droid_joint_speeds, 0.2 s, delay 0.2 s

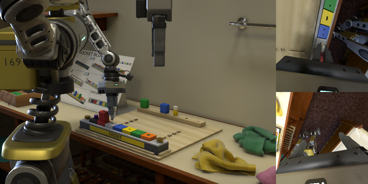R joints -3 115 32 112 -55 104 -146, 313 -345 1229, 0 0 -100, 0 -100 0, 110. L joints 28 115 -81 134 93 -31 -30, 170 368 891, 4 -27 -96, -66 -73 18, 10. Torso joints 470. Base. Camera 273 -1180 1361, 0 97 -24, 100 0 0

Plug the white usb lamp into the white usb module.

[0.00, 0.00, 0.00, 0.00, 0.00, 0.00, 0.00, 0.00, -0.01, -0.03, -0.02, -0.02, -0.02, 0.02, 0.01, 1.00, 0.000, 0.000, 0.000, 0.00]
